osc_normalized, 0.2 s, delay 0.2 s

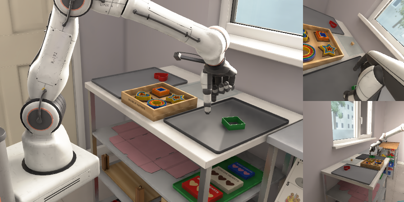R 551 -310 932, 6 -3 -100, 95 29 4, 54, tips 21 15 177, 21 118 178, 9 62 106, -14 58 93, -31 55 84. Base. Camera -435 -804 1391, 72 57 -39, 63 -78 3

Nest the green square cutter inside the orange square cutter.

[0.061, -0.175, -0.074, 0.029, 0.031, -0.093, 0.21, 0.000, 0.000, 0.000, 0.000, 0.000, 0.000, 0.000, 0.000, 0.000, 0.000, 0.000, 0.000, 0.000, 0.000, 0.000, 0.000, 0.000, 0.000]
